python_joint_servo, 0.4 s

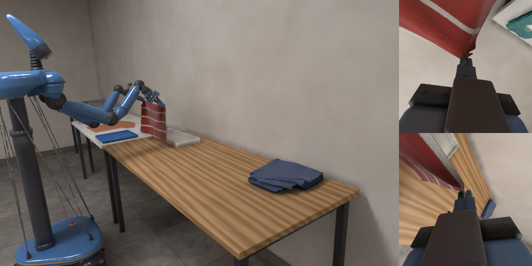R joints -11 57 79 -27 -98 -64, 780 -183 334, 62 -33 -71, 63 -34 70, 5. L joints -3 44 99 -5 -81 -162, 777 192 350, 88 3 -47, -15 96 -23, 2. Torso joints 594. Base. Camera -123 -2041 628, 53 81 -24, 83 -56 -5
right.servo_j([-0.188, 0.992, 1.382, -0.464, -1.702, -1.114])
right.gripper.move(0.005)
left.servo_j([-0.061, 0.772, 1.724, -0.083, -1.414, -2.824])
left.gripper.move(0.002)
torso.move(0.594)
base.move(0.000, 0.000, 0.000)

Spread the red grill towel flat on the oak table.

right.servo_j([-0.190, 0.932, 1.447, -0.465, -1.706, -1.115])
right.gripper.move(0.000)
left.servo_j([-0.063, 0.716, 1.758, -0.086, -1.391, -2.822])
left.gripper.move(0.000)
